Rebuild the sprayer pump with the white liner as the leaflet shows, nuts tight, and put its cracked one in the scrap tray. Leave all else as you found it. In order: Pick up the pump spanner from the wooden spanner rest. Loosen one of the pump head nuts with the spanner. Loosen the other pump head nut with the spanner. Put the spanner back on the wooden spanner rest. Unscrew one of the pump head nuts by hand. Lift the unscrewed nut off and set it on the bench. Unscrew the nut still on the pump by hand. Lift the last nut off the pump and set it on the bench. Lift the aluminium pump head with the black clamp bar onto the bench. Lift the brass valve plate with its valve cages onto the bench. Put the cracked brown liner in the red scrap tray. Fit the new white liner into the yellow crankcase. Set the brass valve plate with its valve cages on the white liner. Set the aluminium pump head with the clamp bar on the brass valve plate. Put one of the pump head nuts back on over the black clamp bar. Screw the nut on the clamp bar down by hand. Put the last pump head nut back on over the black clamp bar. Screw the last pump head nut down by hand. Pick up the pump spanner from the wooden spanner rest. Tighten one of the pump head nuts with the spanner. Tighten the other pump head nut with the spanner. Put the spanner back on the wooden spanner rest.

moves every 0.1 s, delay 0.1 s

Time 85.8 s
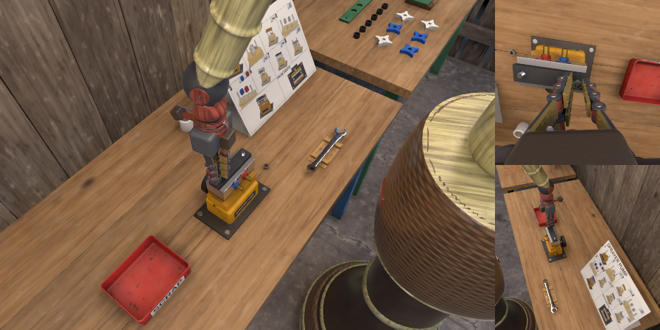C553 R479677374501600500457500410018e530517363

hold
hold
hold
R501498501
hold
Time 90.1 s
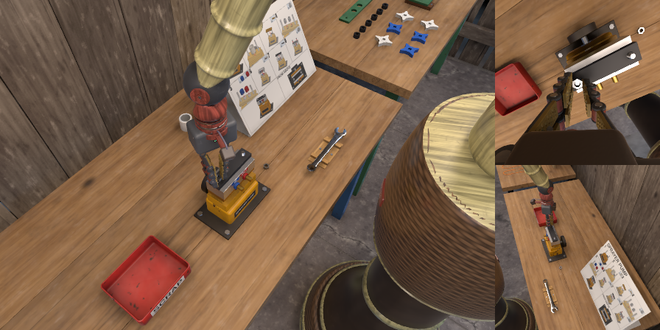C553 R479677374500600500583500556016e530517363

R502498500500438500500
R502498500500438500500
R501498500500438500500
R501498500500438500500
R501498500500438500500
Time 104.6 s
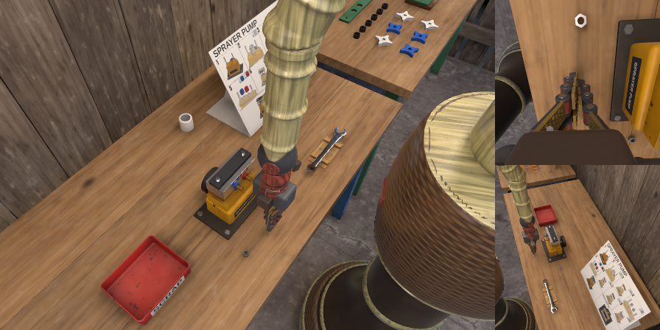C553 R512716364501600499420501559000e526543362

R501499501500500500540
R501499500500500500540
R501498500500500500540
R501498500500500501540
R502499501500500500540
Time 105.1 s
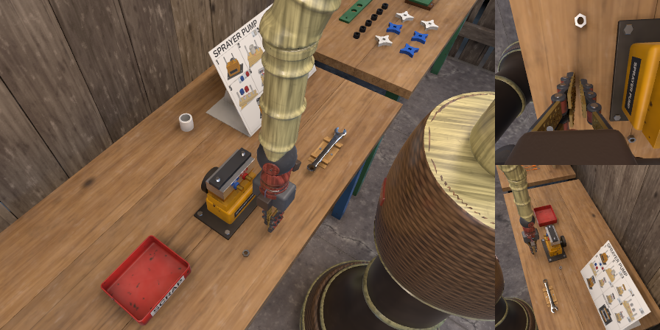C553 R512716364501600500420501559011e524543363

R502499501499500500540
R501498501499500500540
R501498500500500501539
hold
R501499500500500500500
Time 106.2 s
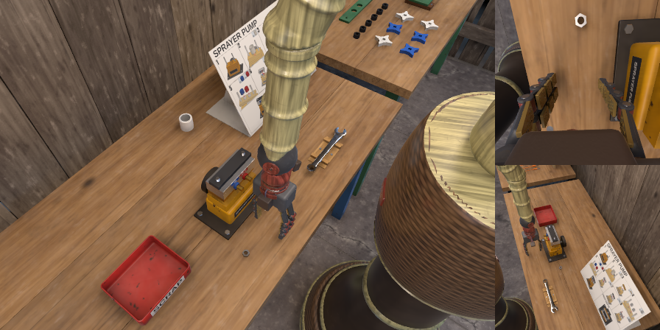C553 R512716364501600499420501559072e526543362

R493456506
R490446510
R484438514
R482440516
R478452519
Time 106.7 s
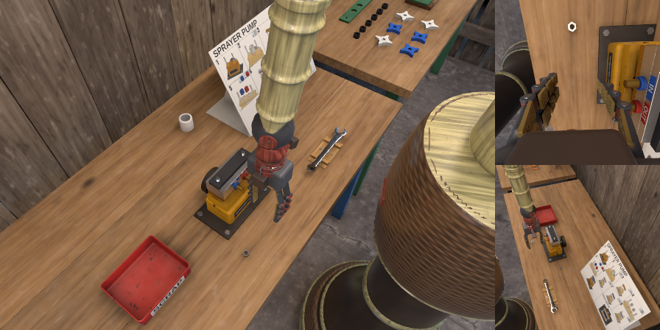C553 R508695367500600500419500559068e531524363

R474468522
R466485528
R460494532
R465498528
R474498521
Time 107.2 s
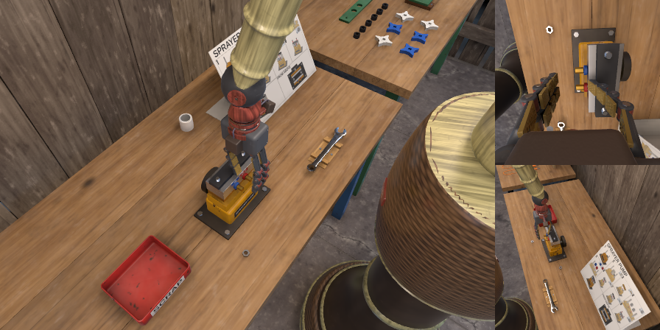C553 R493682379501600499419501559064e533517368

R489499510
hold
R502498500
hold
hold
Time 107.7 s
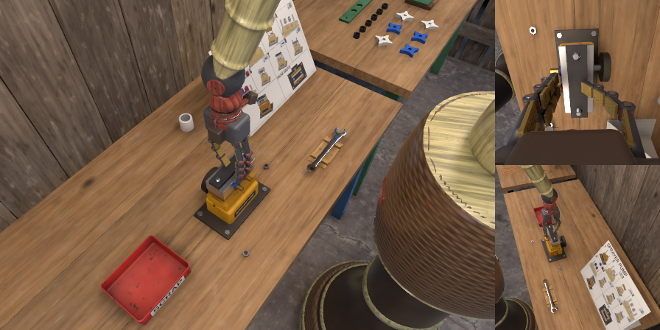C553 R486681384501600499420501559064e531519371

hold
R501494501500500500503
R501490501
R501486501
R502488500
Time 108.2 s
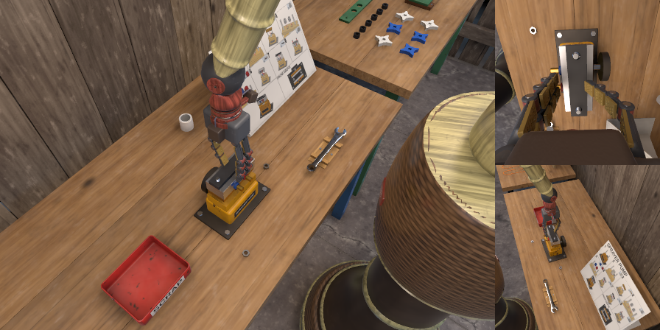C553 R486680384501600500420501559065e532517370

R501492500
Re494498502
R501498501
hold
hold
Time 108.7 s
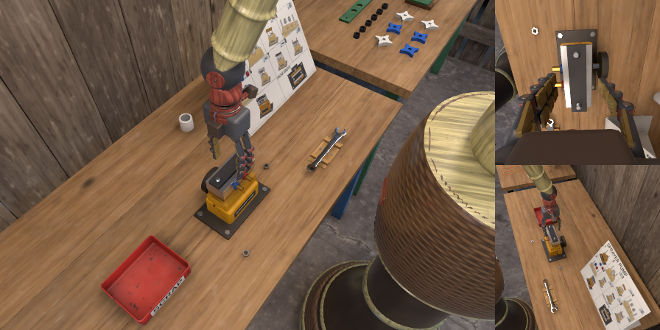C553 R486677384501600500420501559072e533515370

hold
hold
hold
R500508500
R500516500
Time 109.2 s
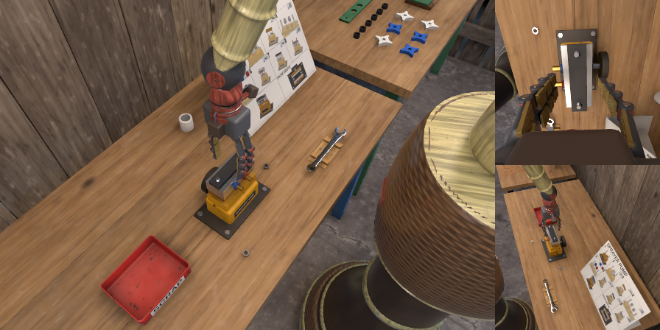C553 R486677384501600500420501559072e533515370

R501519500
R500514501
R502507500
R502502500
hold
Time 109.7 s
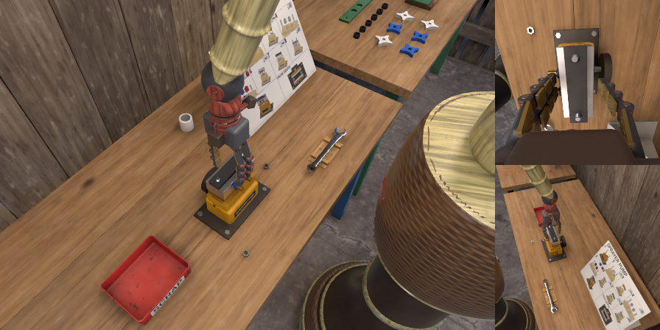C553 R485685384501600499420501559072e529521371

R502499501500500501460
R502498501500500500460
R502498501500500500460
hold
R501499500500500500460
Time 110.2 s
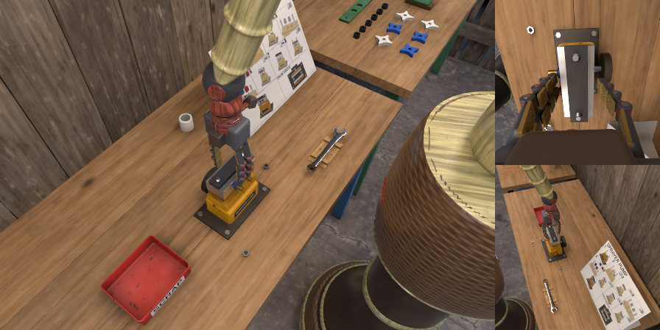C553 R486684384501600500420501559065e529521371

R501499500500500500460
R501499500500500500490
R501499500499500500490
R501499500500500500490
hold
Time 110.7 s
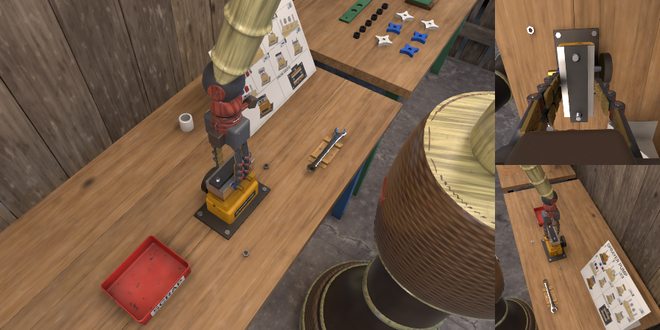C553 R486685384501600499420501559055e529521371

hold
hold
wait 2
R501495500
R501492500
R501488501
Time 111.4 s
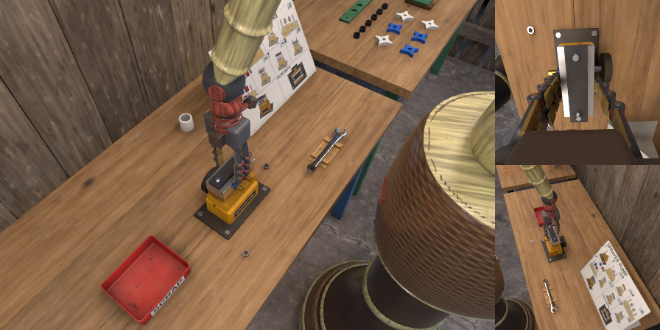C553 R486684384501600500420501559055e530521371

R500486501
hold
R501490500
hold
hold
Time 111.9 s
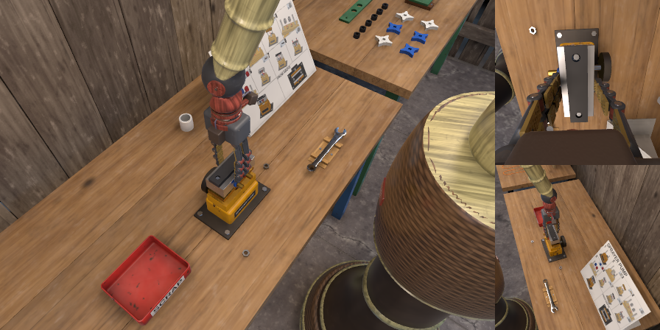C553 R485681384501600500420501559055e531518370

R501496501
hold
hold
hold
R501496501
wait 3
R501489501
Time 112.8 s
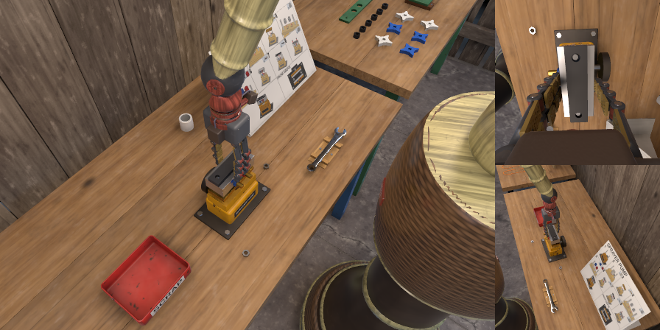C553 R485681384501600500419501559055e531518371

R501481501
R501471501
R501465501
R500466501
R500471501
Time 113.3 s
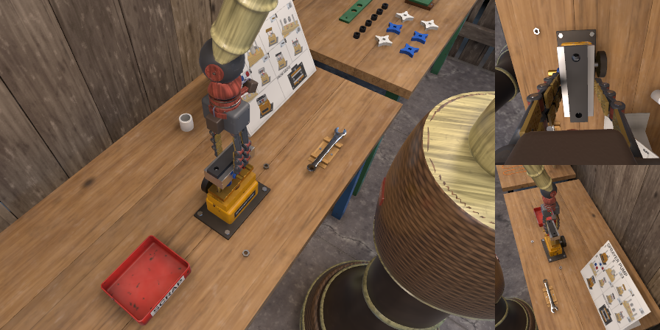C553 R485670384501600500420501559055e536510369

R501482501
hold
hold
hold
hold
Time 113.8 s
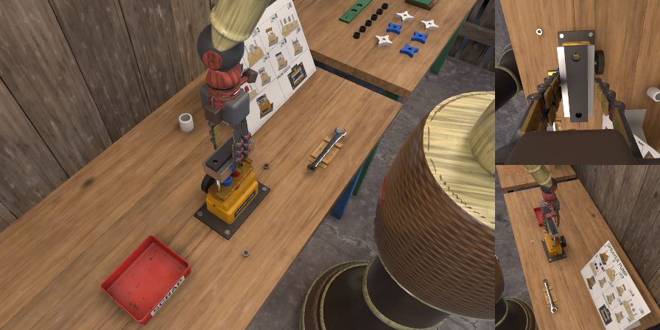C553 R485667384501600500420501559055e538508369

R507494496
R515495490
R525500482
R532509478
R531523477499500500500
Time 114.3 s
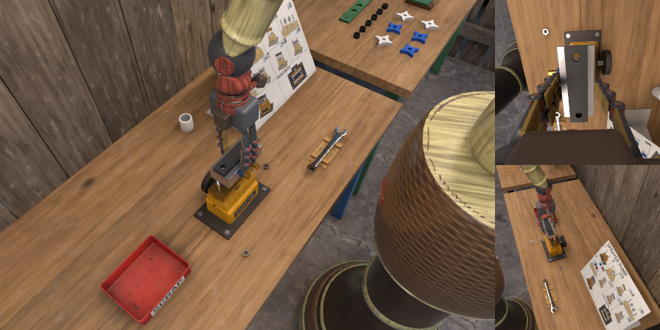C553 R493668378500600500420500559055e540506366

R528537480
R524546483e476532499
R522549485e473539500
R520549486
R521549486
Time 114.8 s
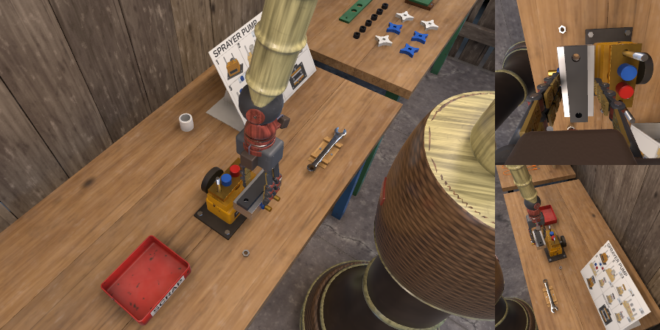C553 R504689370500600499420501559055e533517365

R520546487
R518543488
R513533492
R507521496
R503511499
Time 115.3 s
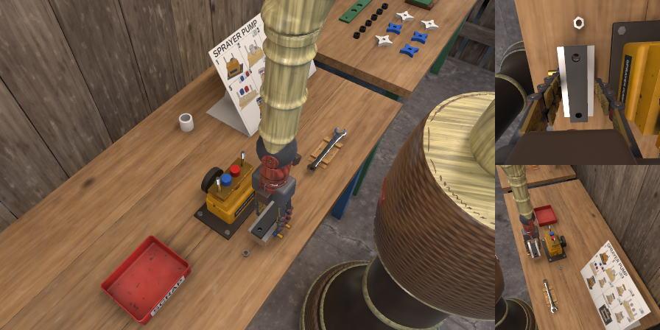C553 R512713364501600499420501559055e526540363

R503507500
R503502500
hold
R501496500
hold
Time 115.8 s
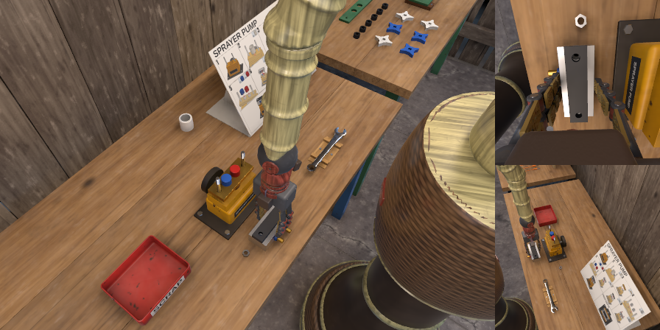C553 R512716364500600499420501559055e526543362

hold
hold
R501498501500500500517
hold
hold
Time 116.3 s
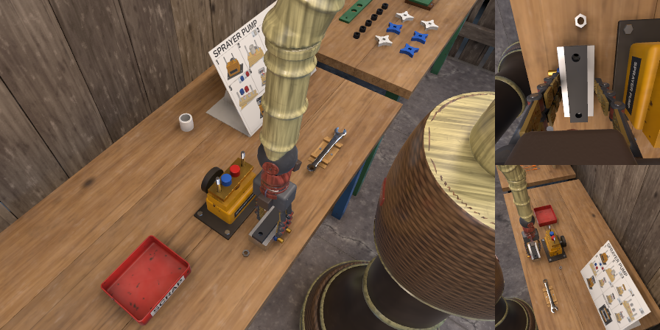C553 R512716364500600500420501559055e525543362

hold
hold
hold
R502499500
hold
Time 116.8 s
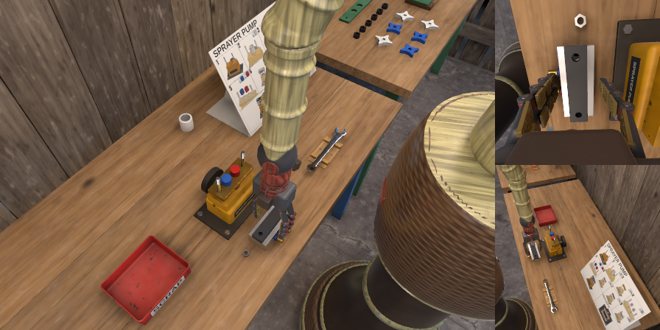C553 R512716364501600500420501559072e525543363

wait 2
R500487501
R499474502500500500496
R493456506
R490446510
R484438514
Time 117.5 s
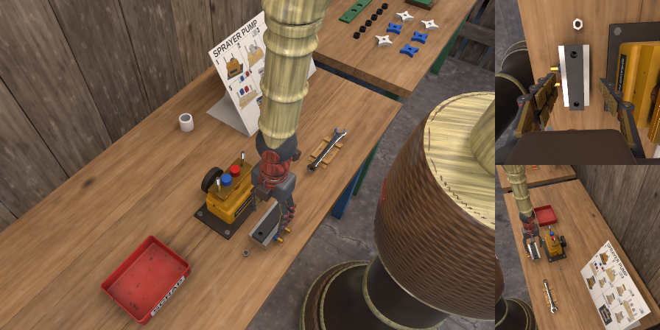C553 R510704365500600500420500559072e525534363

R483440516
R478452519
R473468522
R465485527500499500500
R460494531500499500500
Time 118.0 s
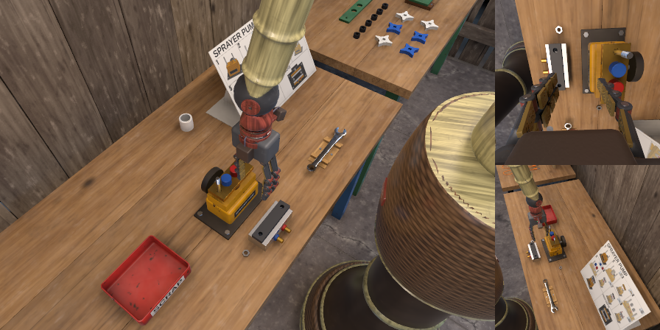C553 R497681375500600499419501559068e533515367

R466499527
R477498520
R490497510
hold
hold
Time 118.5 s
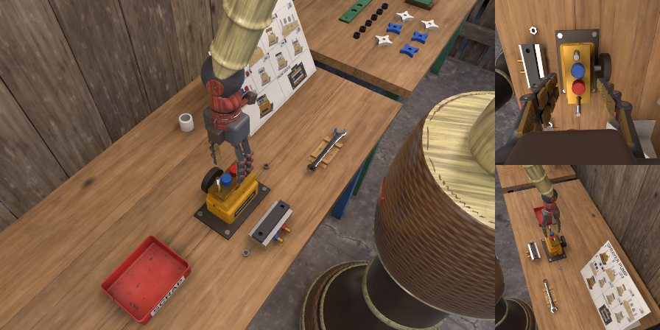C553 R486681384501600499419501559068e530518371

hold
hold
hold
R500505501
R500511502
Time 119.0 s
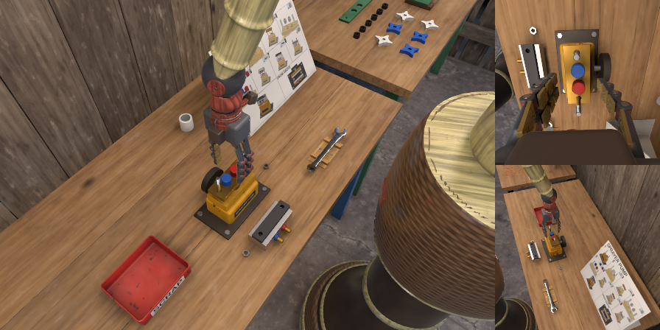C553 R486681384501600499419501559068e530518371

R501515501
R501514501
R502513500
R502512500
R502512500
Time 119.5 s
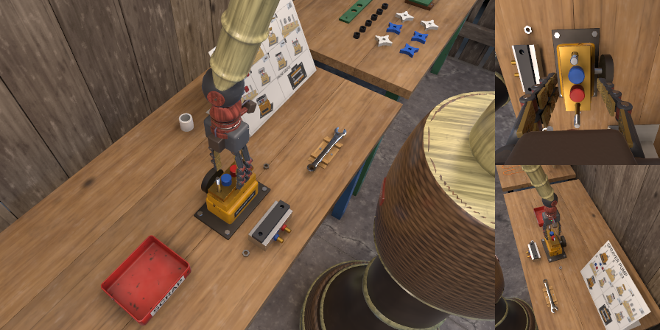C553 R485689384501600499419501559068e527524372

R501510501
R502506501
hold
hold
R501498500500500500460
R501498500500500500460
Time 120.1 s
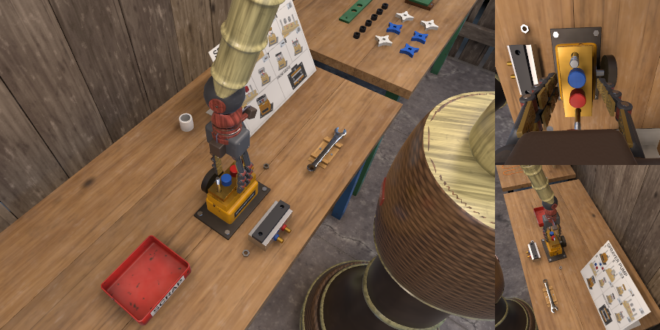C553 R485693384501600499419501559068e525527372

R501498500500500500460
hold
hold
R501499501500500500460
R501499501500500500460
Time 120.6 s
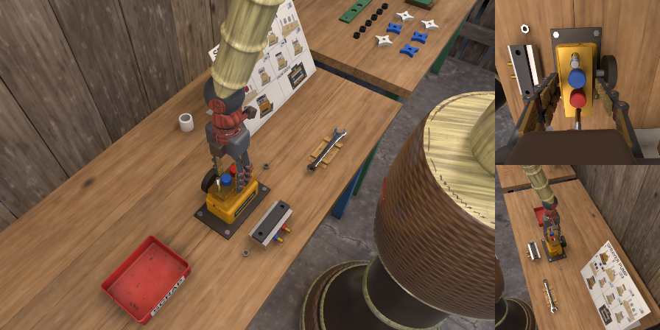C553 R485693384501600500419501559055e525527372

R501499501500500501460
R501499501500500501490
R501499501500500500490
R500499501500500500490
hold
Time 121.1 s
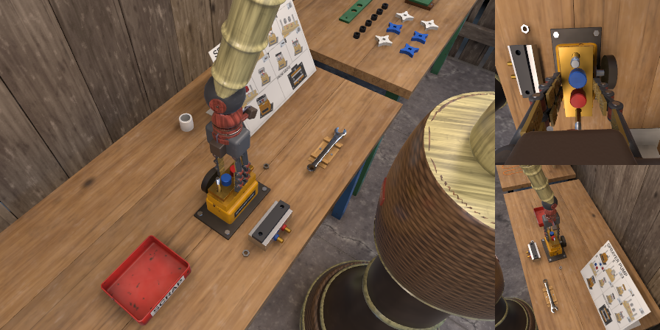C553 R485693384501600499419501559051e525527372

hold
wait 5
R501492501
R501485501
R500474501
R500466501
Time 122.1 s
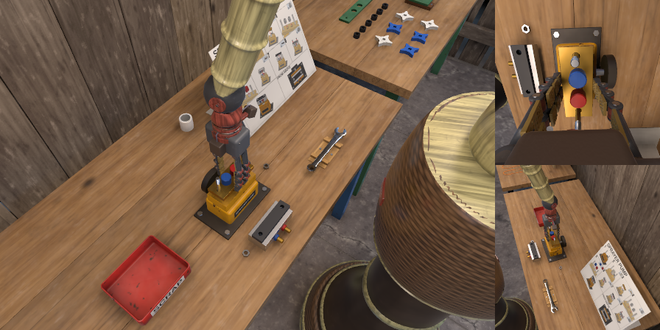C553 R485691384501600499419501559051e526526372

R500461501
R501461501
R501466501
R500471501
R500481501
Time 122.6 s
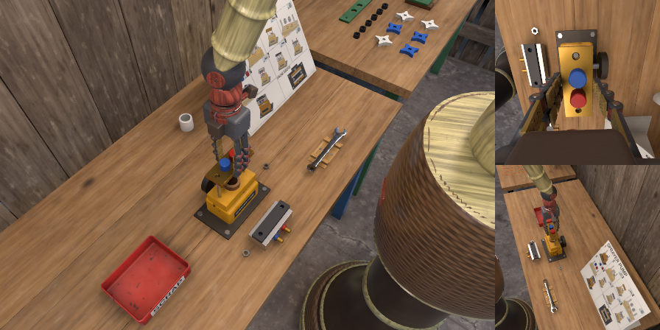C553 R486676384500600500419500559051e533514370

hold
hold
hold
hold
hold
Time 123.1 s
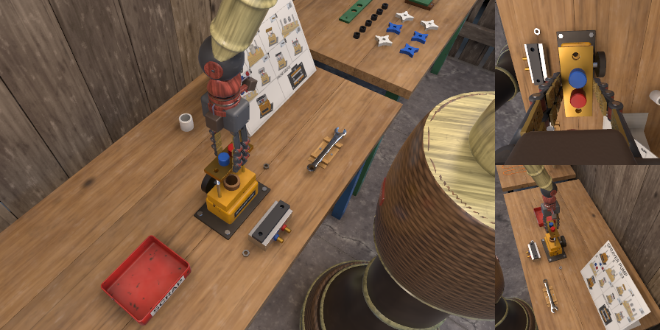C553 R485672384500600500419501559051e535511370

hold
R502496500
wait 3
R490497501
R477497502
R461497503
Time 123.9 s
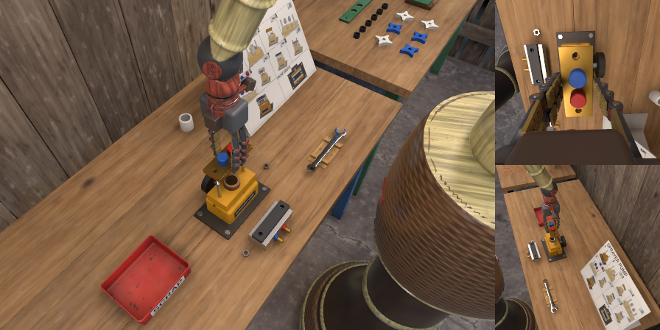C553 R483672384501600499419501559051e534511369

R454500503
R456508503
R465518503
R470529503
R468535503
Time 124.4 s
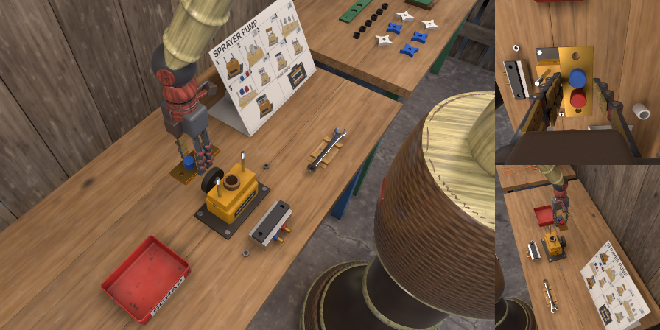C553 R462678385502600499419502559051e524522370

R467540502
R469543502
R477546502
R485549502
R492548501500501502500
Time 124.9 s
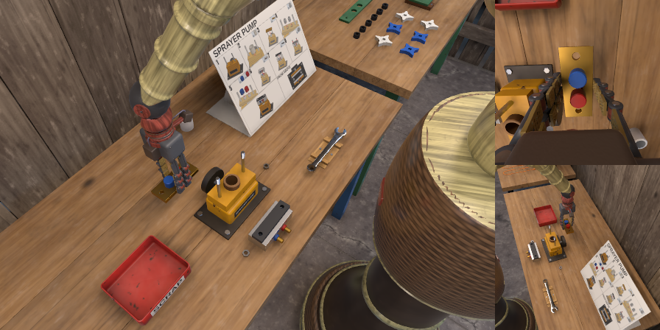C553 R447701386502600499419502559051e512547371

R494544501
R497532501
R498520501
R500510500
R502507500
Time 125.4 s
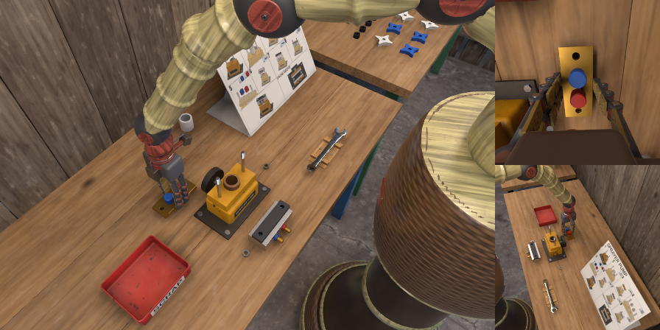C553 R444720386500600499420501559051e508567371

hold
R501499501
hold
hold
R502501501500500500516
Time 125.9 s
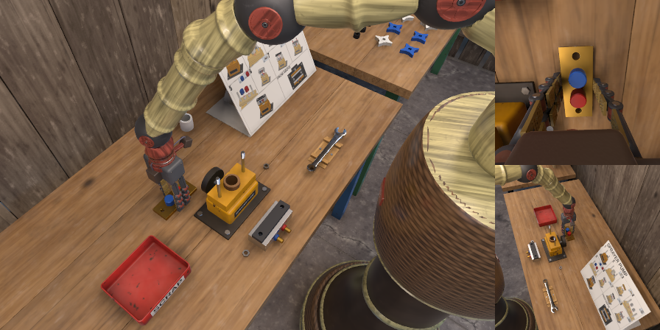C553 R444721386500600499420501559051e508569371

hold
hold
hold
hold
hold
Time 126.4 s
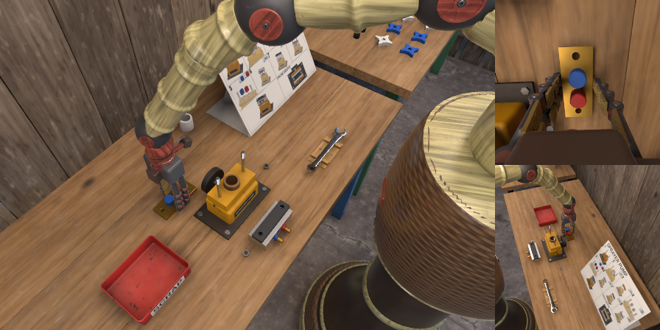C553 R444722386501600499420501559055e508570371

hold
hold
R502498500
hold
hold
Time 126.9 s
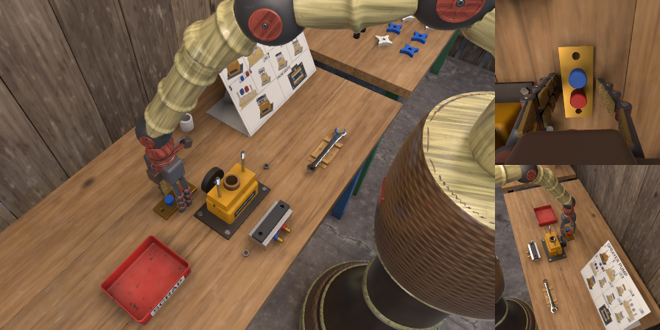C553 R444722386501600499420501559067e508570371

R501487501
R502473501500500500493
R504453501
R510442500
R518434500
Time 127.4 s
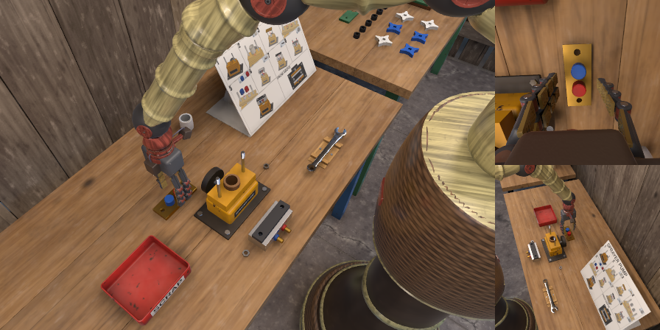C553 R446707386500600500420500559067e510555371

R526435499
R534438498
R539443498
R544452498
R547464498
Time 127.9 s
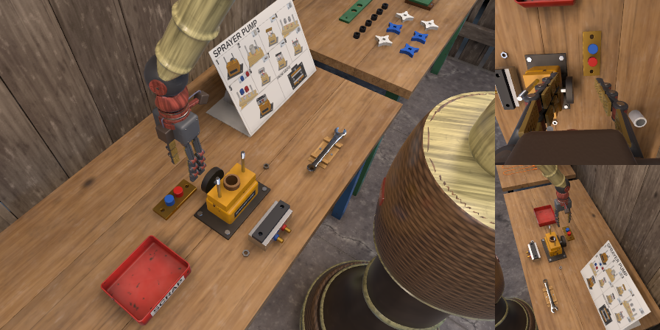C553 R460680385499600500420500559060e520529370

R549482497
R549501497
R541524498
R529537498
R519538499
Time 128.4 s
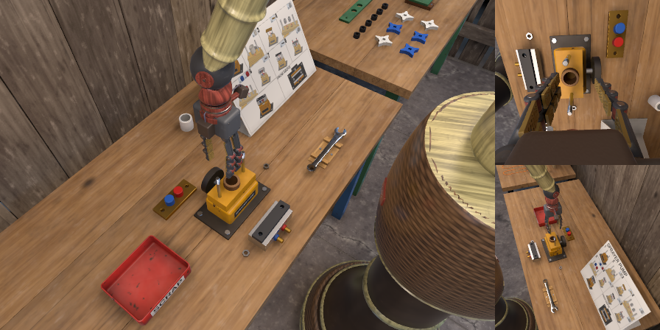C553 R483682384500600499420501559060e529520371

R512527499
R507513500
hold
hold
hold
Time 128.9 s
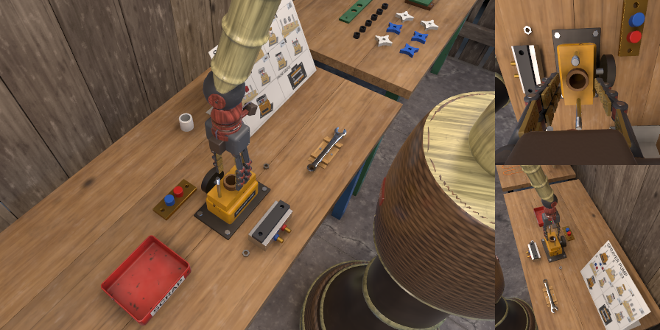C553 R486690384501600499420501559060e527525372

hold
hold
hold
hold
R501499501
hold
